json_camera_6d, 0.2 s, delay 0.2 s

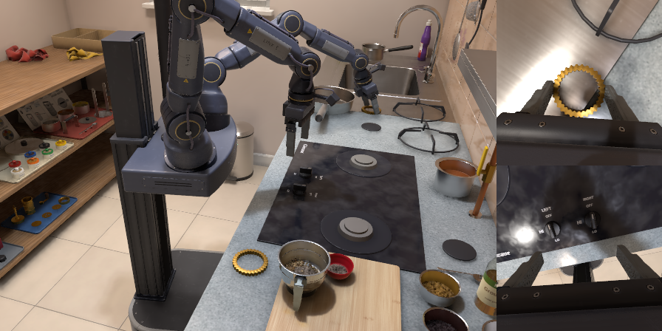R 137 -63 1147, -1 87 49, -42 44 -79, 110. L 513 -243 1724, 39 75 54, 23 48 -84, 76. Base. Camera 652, 1 -87 -49
{"right": {"position": [0.137, -0.063, 1.147], "rotation": [0.905, 0.218, -0.364, -0.424, 0.442, -0.790], "gripper": 0.110}, "left": {"position": [0.513, -0.243, 1.724], "rotation": [0.891, -0.454, -0.018, 0.230, 0.484, -0.844], "gripper": 0.076}, "base": [0.000, 0.000, 0.000]}

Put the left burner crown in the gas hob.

{"right": {"position": [0.179, -0.039, 1.114], "rotation": [0.905, 0.220, -0.363, -0.424, 0.449, -0.787], "gripper": 0.089}, "left": {"position": [0.502, -0.255, 1.674], "rotation": [0.900, -0.431, -0.058, 0.179, 0.489, -0.854], "gripper": 0.060}, "base": [0.000, 0.000, 0.000]}
